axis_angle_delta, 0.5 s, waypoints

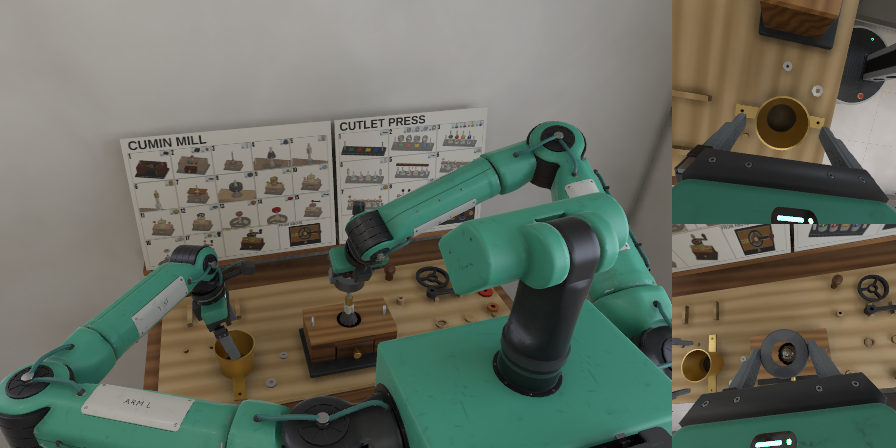R 544 73 226, 53 0 -85, 1 -100 0, 68. L 551 337 113, -3 -25 -97, -100 5 2, 108. Camera -290 343 932, 80 -23 -55, -27 -96 0

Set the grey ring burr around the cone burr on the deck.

right position: -0.1 0.0 -6.5; rotation: 0.01 -1.00 0.02 0.4; gripper: 5.8
left position: -0.1 0.0 0.0
